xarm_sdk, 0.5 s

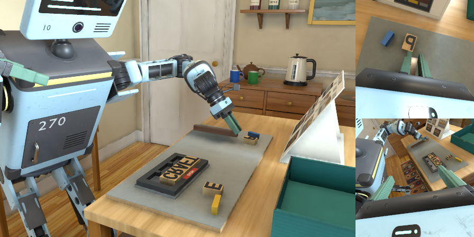R 415 -236 330, -1 91 -41, 100 -3 -9, 110. L 528 440 63, 61 16 -78, 25 -97 0, 17. Base. Camera 1055 -506 426, -62 72 -29, 76 66 1
right.set_servo_cartesian([414.8, -236.0, 329.8, -168.1, -65.4, 77.4])
right.set_gripper_position(850)
left.set_servo_cartesian([528.2, 440.5, 63.2, 180.0, -38.8, 14.5])
left.set_gripper_position(129)
base.move(0.0, 0.0, 0.0)

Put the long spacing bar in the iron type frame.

right.set_servo_cartesian([414.8, -236.1, 329.8, -168.1, -65.4, 77.4])
left.set_servo_cartesian([528.4, 338.7, 100.3, 180.1, -38.8, -7.9])
left.set_gripper_position(0)
base.move(-0.2, 0.1, 0.0)
